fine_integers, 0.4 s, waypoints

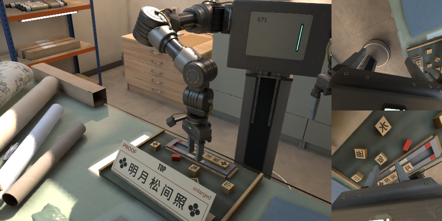R 525 -203 80, 0 0 -100, -73 -69 0, 44. L 431 173 254, 0 0 -100, 58 -82 0, 110. Camera 1316 -33 678, -83 -29 -48, -33 94 0
52546,-20323,8042,-28855,12394,0,4385,43073,17270,25420,-29911,-9488,40,11000

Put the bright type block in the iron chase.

57691,-19105,8014,-31382,459,-39,4385,43098,17272,25427,-29915,-9489,42,11000
